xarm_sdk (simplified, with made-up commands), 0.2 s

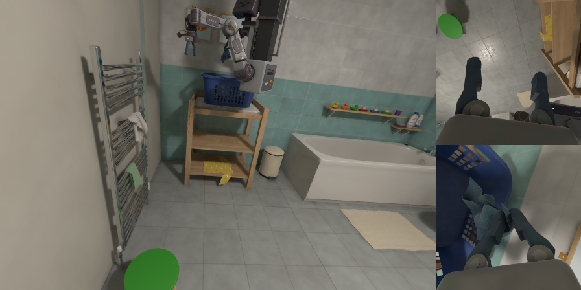R 454 -265 1412, 73 -7 -68, 68 -7 73, 2. L 353 369 1323, 0 0 -100, 0 -100 0, 72. Base. Camera -482 1412 1303, 43 -80 -41, -85 -51 12
right.set_servo_cartesian([453.8, -265.0, 1412.3, 133.2, 0.0, 84.3])
right.set_gripper_position(26)
left.set_servo_cartesian([353.0, 369.1, 1323.3, -180.0, 0.0, 0.0])
left.set_gripper_position(850)
base.move(0.0, 0.0, 0.0)

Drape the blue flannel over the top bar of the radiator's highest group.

right.set_servo_cartesian([454.7, -264.2, 1418.6, 132.3, 0.0, 84.3])
right.set_gripper_position(47)
